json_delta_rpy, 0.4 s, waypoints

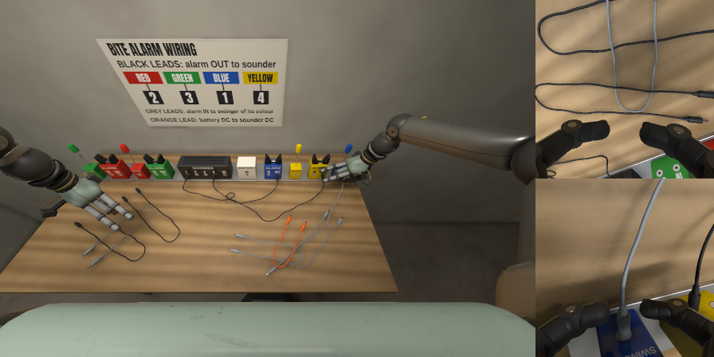R 601 -321 43, 4 31 -95, -3 95 31, 24, tips 0 -22 128, 23 97 134, 0 20 130, -23 102 129. L 428 520 127, 8 -13 -99, 64 77 -5, 24, tips 0 22 129, 23 -101 131, 0 -20 131, -23 -102 130. Base. Head 0 52. Camera 130 1 660, 62 0 -79, 0 -100 0

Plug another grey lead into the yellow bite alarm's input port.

{"right": {"position": {"x": -19.2, "y": 12.5, "z": 25.2}, "thumb": {"thumb_x": 0.0, "thumb_y": 0.1, "thumb_z": 0.1}, "index": {"index_x": 0.0, "index_y": 2.4, "index_z": -2.3}, "middle": {"middle_x": 0.0, "middle_y": 0.8, "middle_z": 0.0}, "ring": {"ring_x": 0.0, "ring_y": 0.6, "ring_z": -0.2}}, "left": {"position": {"x": 0.1, "y": -0.4, "z": 0.3}, "thumb": {"thumb_x": 0.0, "thumb_y": -0.1, "thumb_z": 0.1}, "index": {"index_x": 0.0, "index_y": -3.2, "index_z": -3.1}, "middle": {"middle_x": 0.0, "middle_y": 0.1, "middle_z": 0.1}, "ring": {"ring_x": 0.0, "ring_y": -0.4, "ring_z": -0.8}}, "base": {"forward": 0.2, "left": -0.1, "turn_left": 0.0}, "head": {"pan": -0.2, "tilt": 0.1}}
